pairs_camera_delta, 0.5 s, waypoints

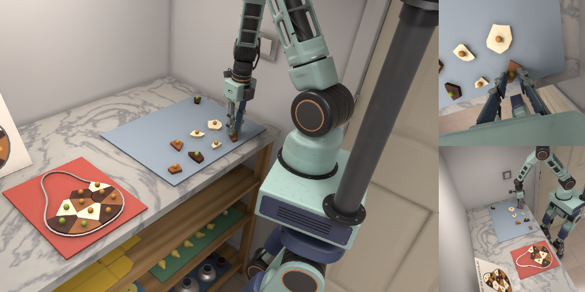R 52 -66 1294, -10 82 57, 70 -35 63, 29. Base. Camera 719, 10 -82 -56

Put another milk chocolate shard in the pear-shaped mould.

position x=+0 y=+6 z=+4 rotation rx=+0.1 ry=+0.0 rz=+0.1 grip=-29
